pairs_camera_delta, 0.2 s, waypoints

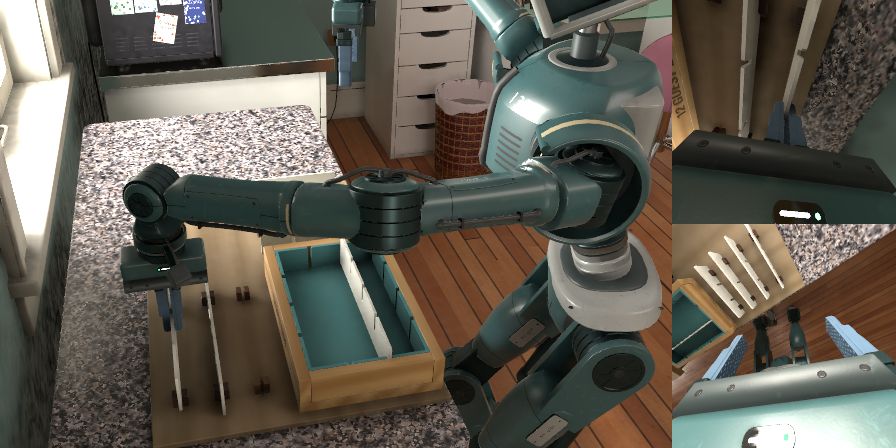R 22 -277 1356, 0 84 54, 11 -53 84, 110. L -232 137 1096, 0 85 53, -97 12 -19, 4. Base. Camera 773, 0 -84 -54

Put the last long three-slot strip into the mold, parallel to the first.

R: position x=+0 y=+0 z=+0 | L: position x=+3 y=-39 z=-24 grip=-3 | base forward=+0 left=+0 turn_left=+0.0
